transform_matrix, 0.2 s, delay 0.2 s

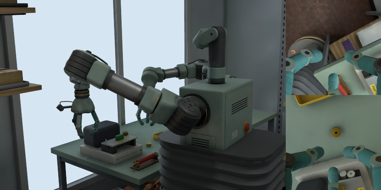R 514 -240 130, 9 2 -100, -52 85 -3, 35, tips 0 -25 147, 22 13 146, -22 13 146. L 506 212 197, 0 0 -100, 99 -10 0, 42, tips 0 29 147, 25 -14 147, -25 -14 147. Base. Camera -575 1279 658, 58 -79 -20, -81 -59 -3
right matrix: -0.848 -0.523 0.089 0.514 -0.523 0.852 0.022 -0.240 -0.088 -0.028 -0.996 0.130; gripper: 0.035; thumb: 0.000 -0.025 0.147; index: 0.022 0.013 0.146; middle: -0.022 0.013 0.146
left matrix: 0.101 0.995 0.002 0.506 0.995 -0.101 -0.004 0.212 -0.003 0.002 -1.000 0.197; gripper: 0.042; thumb: 0.000 0.029 0.147; index: 0.025 -0.014 0.147; middle: -0.025 -0.014 0.147
base: 0.000 0.000 0.000

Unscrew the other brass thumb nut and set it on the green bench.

right matrix: -0.881 0.448 0.156 0.532 0.459 0.888 0.041 -0.181 -0.120 0.108 -0.987 0.150; gripper: 0.036; middle: -0.022 0.012 0.146
left matrix: 0.101 0.995 0.001 0.506 0.995 -0.101 -0.004 0.212 -0.004 0.002 -1.000 0.197
